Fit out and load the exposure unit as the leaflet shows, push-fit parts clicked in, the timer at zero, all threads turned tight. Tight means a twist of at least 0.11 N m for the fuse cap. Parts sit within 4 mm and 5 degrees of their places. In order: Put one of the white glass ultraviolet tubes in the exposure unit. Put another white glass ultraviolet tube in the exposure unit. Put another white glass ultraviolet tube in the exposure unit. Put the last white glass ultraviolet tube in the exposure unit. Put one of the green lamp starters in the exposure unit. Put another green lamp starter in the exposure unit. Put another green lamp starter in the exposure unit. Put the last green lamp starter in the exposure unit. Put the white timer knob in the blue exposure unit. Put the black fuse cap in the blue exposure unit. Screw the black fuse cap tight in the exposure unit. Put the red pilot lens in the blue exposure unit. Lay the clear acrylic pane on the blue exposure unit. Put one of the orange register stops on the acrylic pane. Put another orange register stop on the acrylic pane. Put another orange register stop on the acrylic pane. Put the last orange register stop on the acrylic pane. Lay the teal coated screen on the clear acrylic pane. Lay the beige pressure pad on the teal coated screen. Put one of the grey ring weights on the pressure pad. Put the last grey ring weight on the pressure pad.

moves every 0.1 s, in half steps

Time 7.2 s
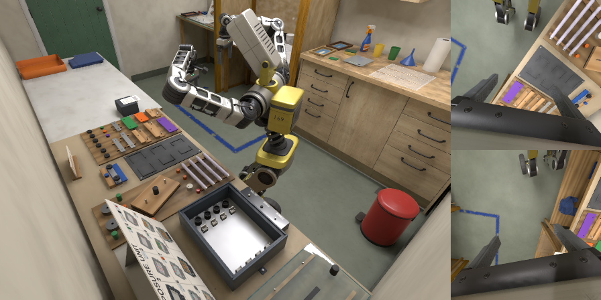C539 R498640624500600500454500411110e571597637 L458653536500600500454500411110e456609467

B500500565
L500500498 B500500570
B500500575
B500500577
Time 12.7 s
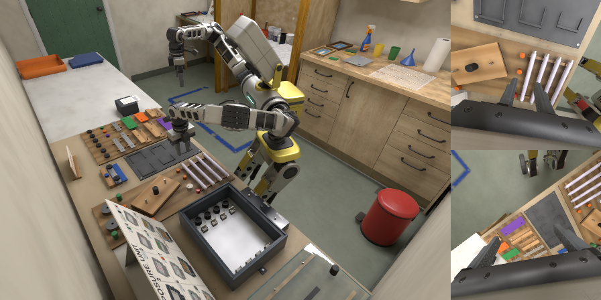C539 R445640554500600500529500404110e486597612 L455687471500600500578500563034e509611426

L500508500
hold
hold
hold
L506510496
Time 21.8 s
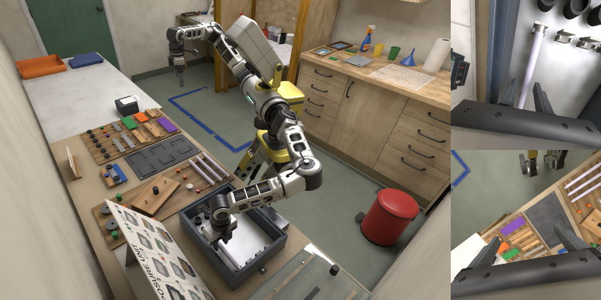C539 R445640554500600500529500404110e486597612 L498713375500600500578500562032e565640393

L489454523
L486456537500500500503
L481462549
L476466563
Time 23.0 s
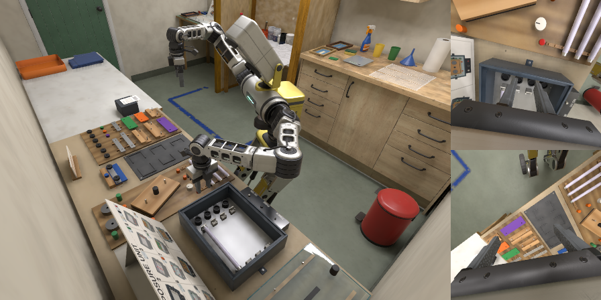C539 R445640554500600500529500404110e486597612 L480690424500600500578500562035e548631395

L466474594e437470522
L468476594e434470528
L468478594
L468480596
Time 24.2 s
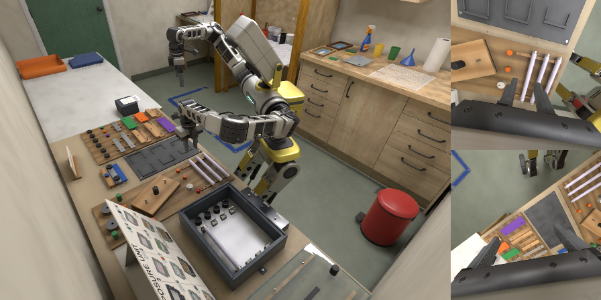C539 R445640554500600500529500404110e486597612 L463687477500600500578500562035e508620422

hold
hold
hold
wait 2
L506512496
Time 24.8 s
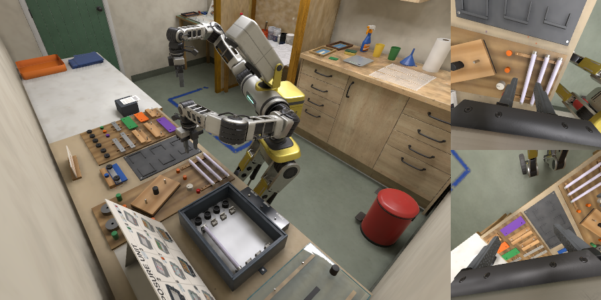C539 R445640554500600500529500404110e485597612 L463688477500600500578500562035e507621422

L515528491
L525548484
L534566476
L536572476
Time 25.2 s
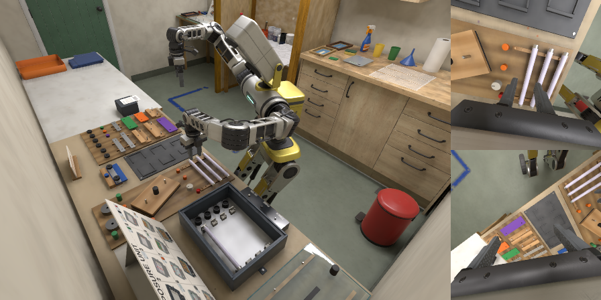C539 R445640554500600500529500404110e486597612 L469698474500600500578500562035e510625418

L531570480
L521564487
L510556495e496522498
L504548498e494516502
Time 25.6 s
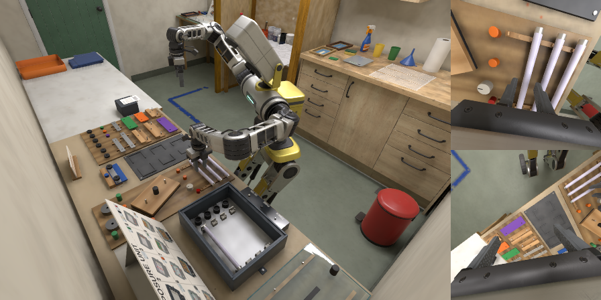C539 R445640554500600500529500404110e486597612 L473712471500600500578500562035e510631415

L500542500500500500485
L500526500
L500510500
hold
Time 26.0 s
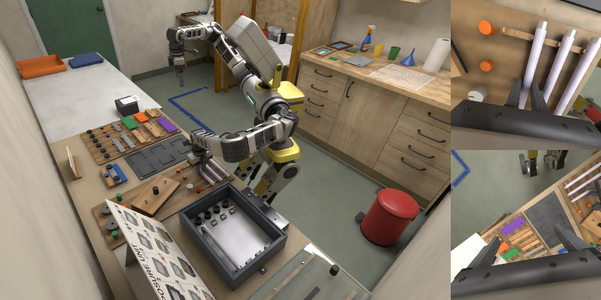C539 R445640554500600500529500404110e486597612 L474718471500600500578500562020e509634415

L500500500
L500500500500500500496
hold
L500500500500500500492
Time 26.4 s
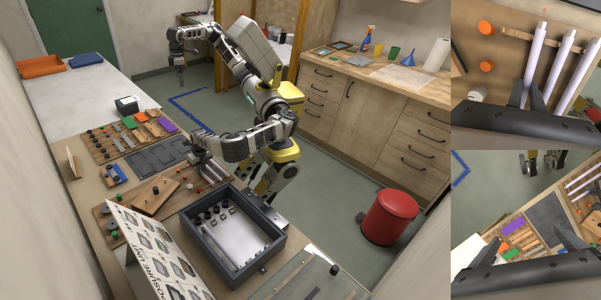C539 R445640554500600500529500404110e486597612 L474719471500600500578500562015e509634415

L500500500500500500492
L500500500500500500493
L500500500500500500493
L500500500500500500493
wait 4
L500482500
L500464498
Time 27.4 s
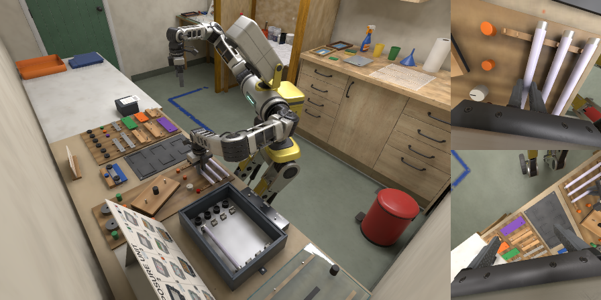C539 R445640554500600500529500404110e486597612 L473716471500600500578500562015e509634415

L505448490
L511440481
L519438459
L528444440
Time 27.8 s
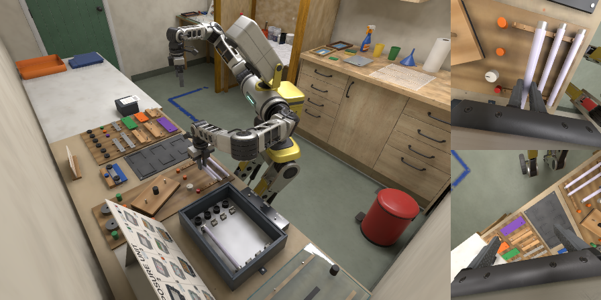C539 R445640554500600500529500404110e486597612 L476705466500600500578500562015e516628410

L537452422
L540460410e593492450
L540472404e599500454
L536484400e595516462
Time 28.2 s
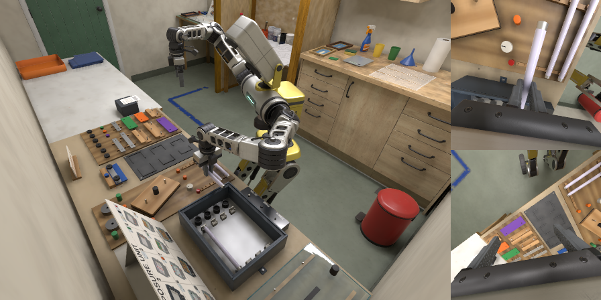C539 R445640554500600500529500404110e486597612 L484696447500600501578500562015e537626399

L534494396e594524468
L533500394e588528477
L532504396e585532483
L532506396e575532491
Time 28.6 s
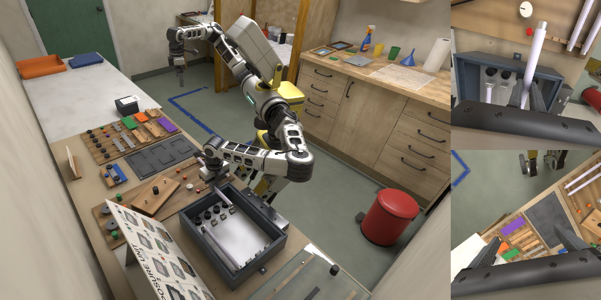C539 R445640554500600500529500404110e486597612 L493695422500600501578500562015e557633394

L530508396e570530494
L530512396e558528500
L528516398e548526501
L528520404e538520504
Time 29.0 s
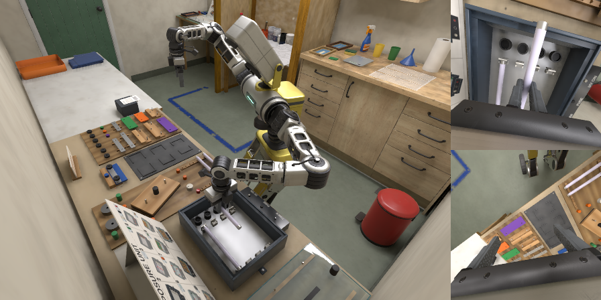C539 R445640554500600500529500404110e486597612 L498698402500600501578500562015e570639393

L525532417
L518542435
L510546465
L503538488
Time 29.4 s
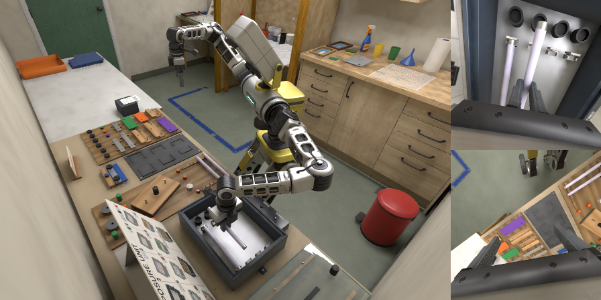C539 R445640554500600500529500404110e486597612 L503707388501600500578499562015e574642394

L500522500
hold
hold
hold
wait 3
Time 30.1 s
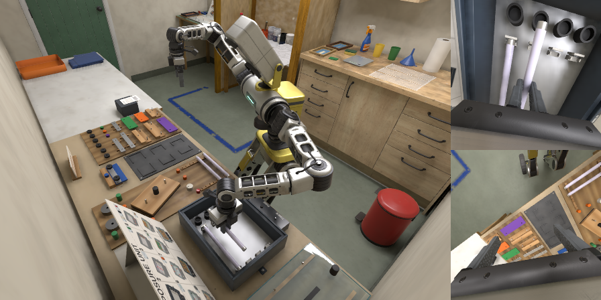C539 R445640554500600500529500404110e486597612 L503709388500600500578500562015e573642394

L502502496
L505506490502500502500
L511512487
L515516483504500504500
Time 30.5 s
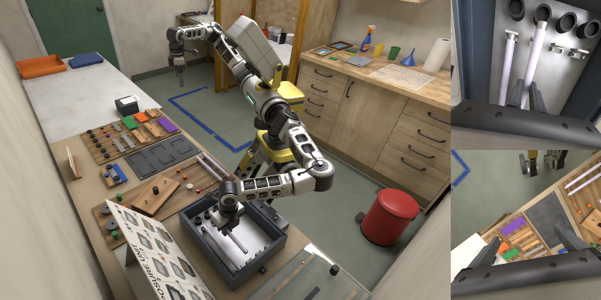C539 R445640554500600500529500404110e486597612 L504711385499600501578500562015e575643394

L515518481504500504500
L515518481504500502500
L511514485
L507510488
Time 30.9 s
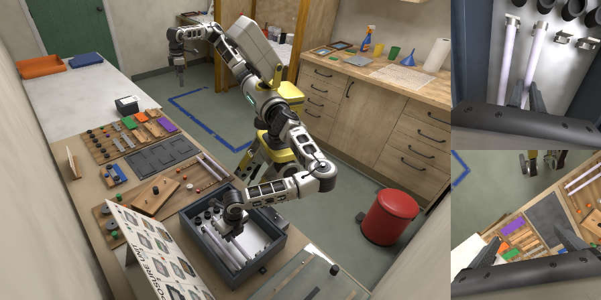C539 R445640554500600500529500404110e486597612 L507714382497600504578500562015e577644394

L504510494496500498500
L502510498492500496500
L500510500494500496500
L500508502
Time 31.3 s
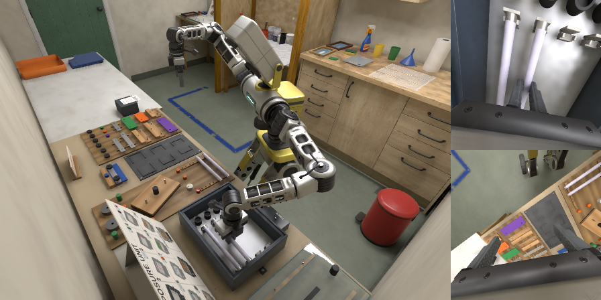C539 R445640554500600500529500404110e486597612 L507716381500600500578500562015e576644394

L498504502
hold
hold
hold
L500506500
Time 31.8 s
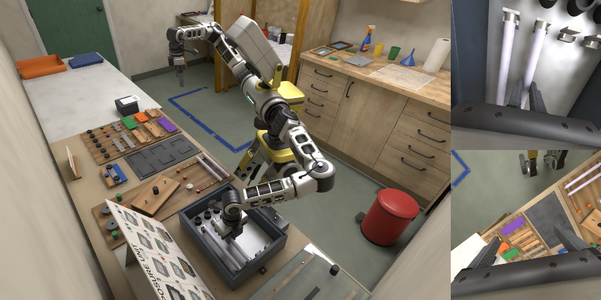C539 R445640554500600500529500404110e486597612 L507717382500600500578500562015e576644394

L500514500
L500516498
L500520498
L500522498
hold
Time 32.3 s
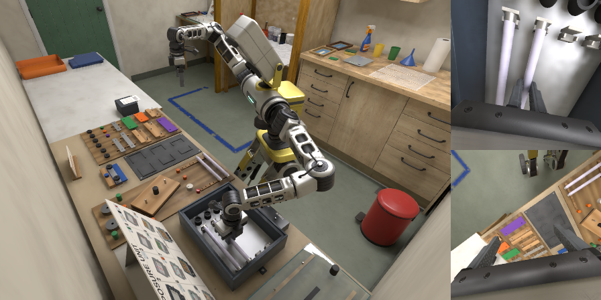C539 R445640554500600500529500404110e485597612 L507717382500600500578500562015e575644394

hold
L500508500
L500498500
L500494500
hold
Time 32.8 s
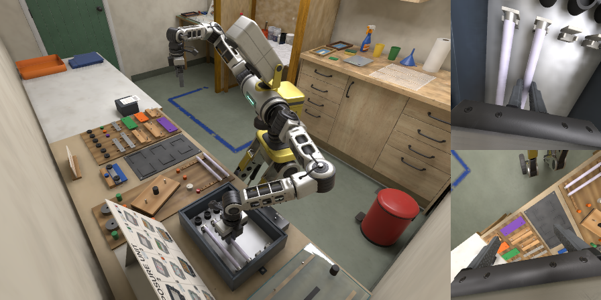C539 R445640554500600500529500404110e486597612 L507717382500600500578500562015e576644394

hold
hold
hold
L498494500500500500518
hold
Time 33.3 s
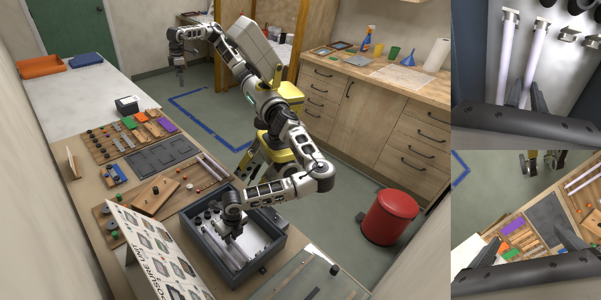C539 R445640554500600500529500404110e486597612 L507717382499600500578501562033e576644394

hold
hold
L502494502
L500480504
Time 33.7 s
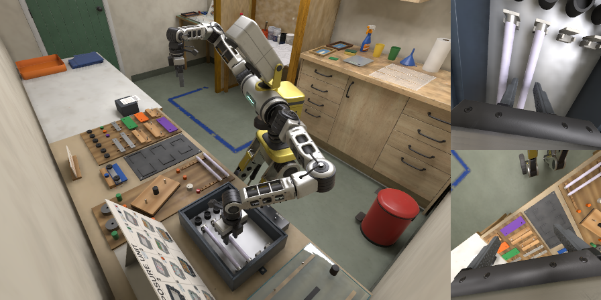C539 R445640554500600500529500404110e486597612 L507715382500600500578500562033e576644394

L493466512
L489454523
L484454537
L481462549
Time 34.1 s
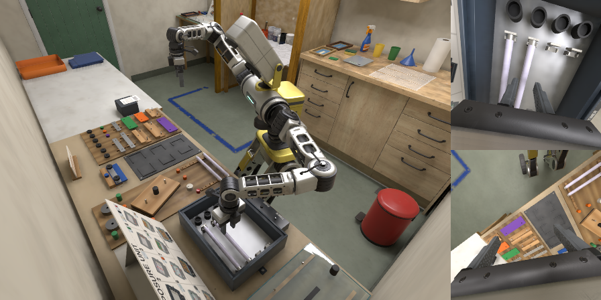C539 R445640554500600500529500404110e486597612 L505707387499600500578500562033e576643394

L476466561
L471466574
L469466586
L468468590
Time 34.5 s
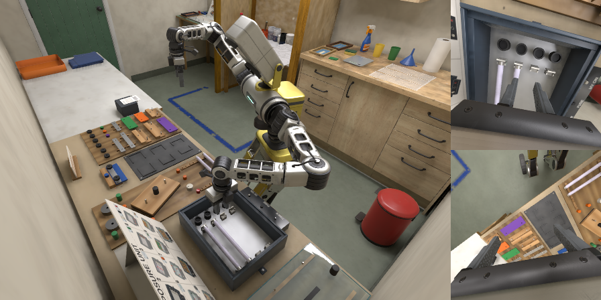C539 R445640554500600500529500404110e486597612 L498698405500600500578501562033e570640393

L466470590
L466470592e438464502
L466470592e434460506
L466470592
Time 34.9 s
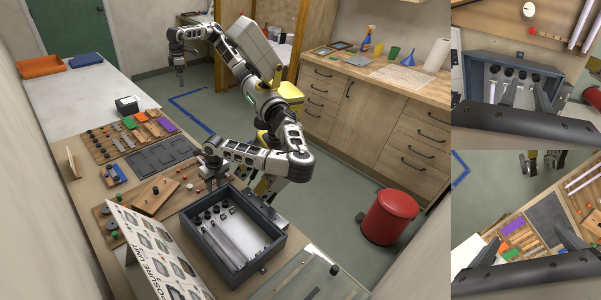C539 R445640554500600500529500404110e486597612 L490692425500600499578501562033e557633394

L468474594
L468476594
L466476594
L466476594
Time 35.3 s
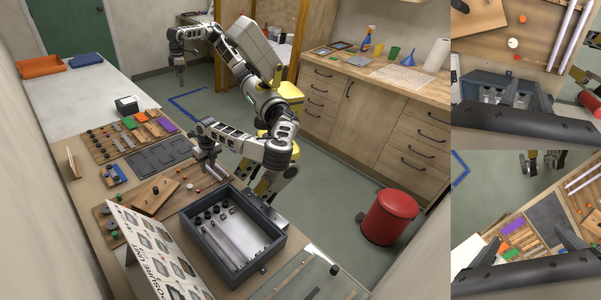C539 R445640554500600500529500404110e486597612 L483686446500600500578500562033e540626398

L468478594e419466543
L468482596e421466549
L468486596e422472555
L470490596e426478562
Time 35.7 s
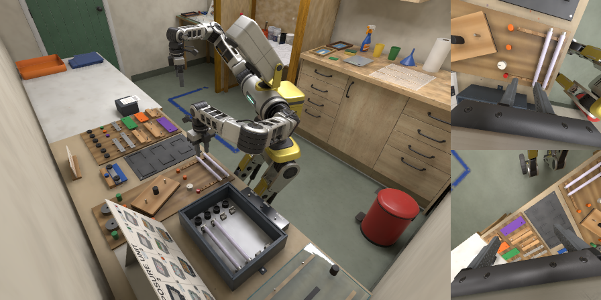C539 R445640554500600500529500404110e486597612 L476682467500600500578500562033e522619409

L474500593e432486562
L477512583e440496558
L484524561e455504543
L494530534
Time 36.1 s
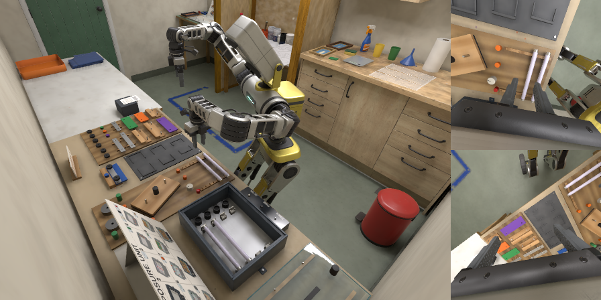C539 R445640554500600500529500404110e486597612 L472686483500600500578500562033e509618422

L499524512
L502512502
hold
L500500500
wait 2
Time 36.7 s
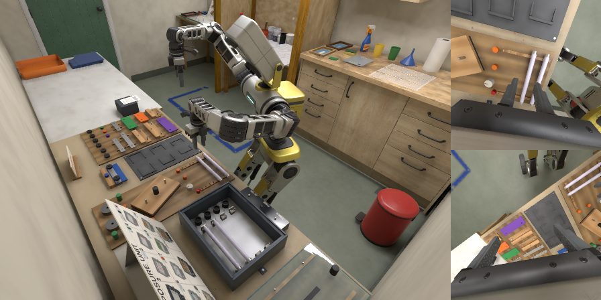C539 R445640554500600500529500404110e486597612 L472688484500600500578500562033e507619423

L506512496
L513526491
L523548481
L534566476
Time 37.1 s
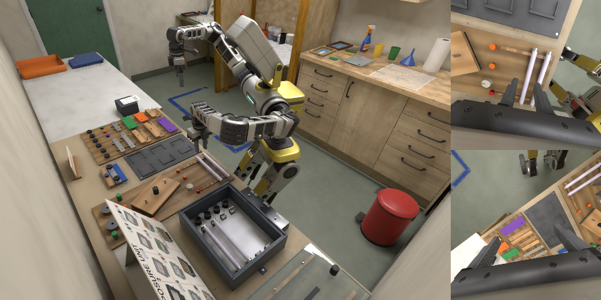C539 R445640554500600500529500404110e486597612 L475694482499600500578500562033e508622420

L536574476
L531572482
L521562489
L510554495e494520502
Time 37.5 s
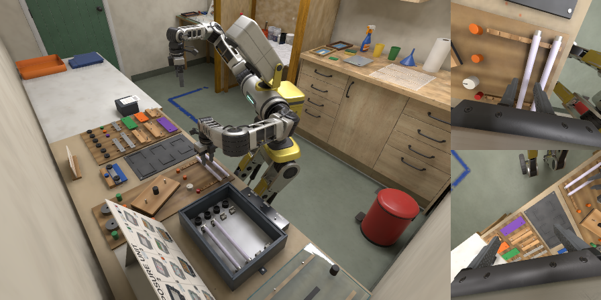C539 R445640554500600500529500404110e486597612 L481708478500600500578500562033e509630416

L504548496
L500542498500500500488
L498526500
L500510500
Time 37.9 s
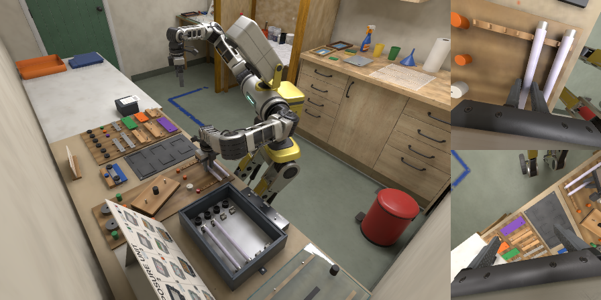C539 R445640554500600500529500404110e486597612 L482718478500600500578500562021e508633417

hold
hold
L500500500500500500495
hold
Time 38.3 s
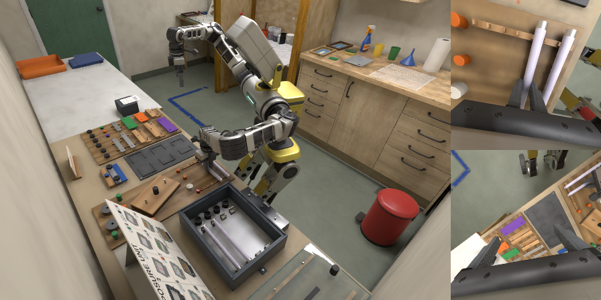C539 R445640554500600500529500404110e486597612 L482718477500600500578500562016e508634417

L500500500500500500492
L500500500500500500492
L500500502500500500493
L500500502500500500493
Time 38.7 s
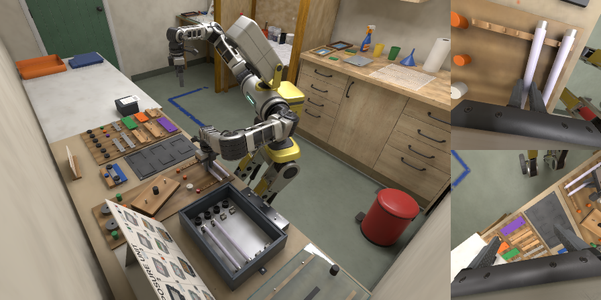C539 R445640554500600500529500404110e486597612 L482718478500600500578500562015e508634417

L500500500500500500493
hold
hold
L500484498
L500466498
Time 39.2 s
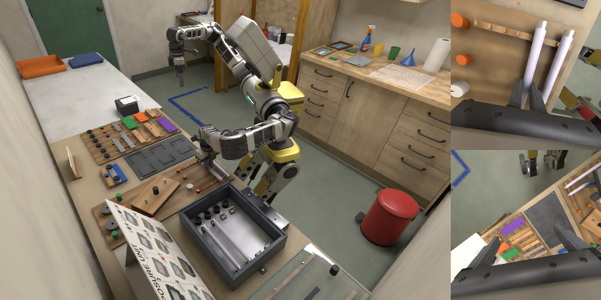C539 R445640554500600500529500404110e486597612 L482717477500600500578500562015e508633417

L500448496
L502438492
L507440478
L514450461
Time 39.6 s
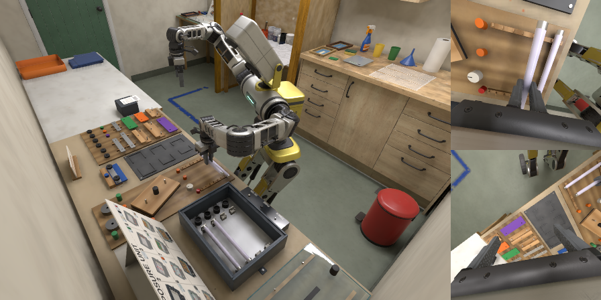C539 R445640554500600500529500404110e486597612 L483703474499600500578501562015e513627414

L522460439
L527470424500500498500e579488447
L532480410
L534486404
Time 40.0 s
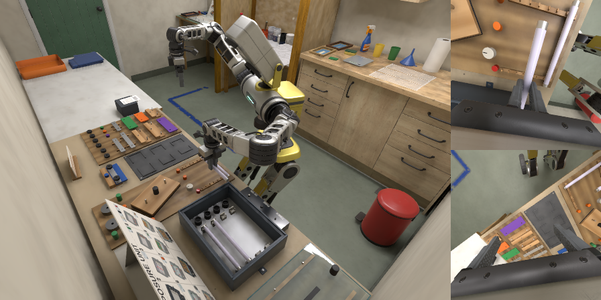C539 R445640554500600500529500404110e486597612 L489697456500600501578500562015e530625402

L534490402
L534492400
L536494400
L536494400
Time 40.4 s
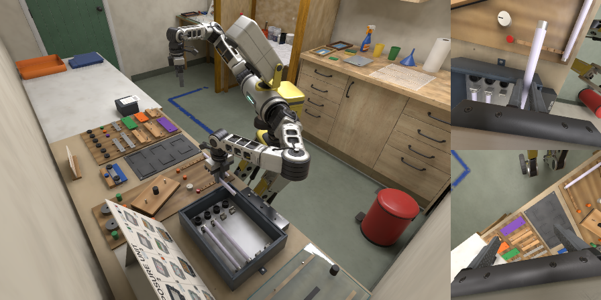C539 R445640554500600500529500404110e486597612 L497696435500600501578499562015e554632394

L534494400
L534494400
L534496400
L534500400
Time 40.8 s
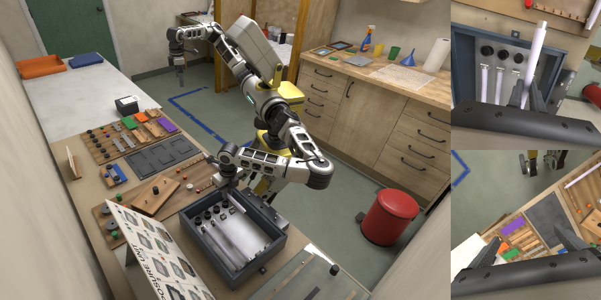C539 R445640554500600500529500404110e486597612 L505695413500600501578499562015e573640394

L534508402
L532520410
L522542435
L512560461
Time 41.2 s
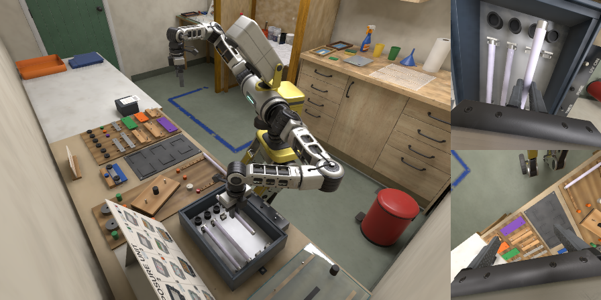C539 R445640554500600500529500404110e486597612 L511701396500600501578499562015e583645396

L505556480
L500540492
L500520498
L500506500
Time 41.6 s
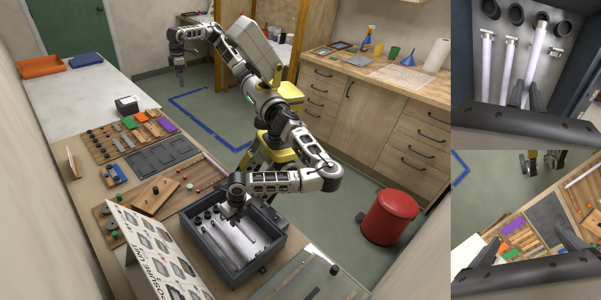C539 R445640554500600500529500404110e486597612 L511709395500600500578500562015e583646396

hold
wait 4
L502504498
L506508492502500502500
L513514487
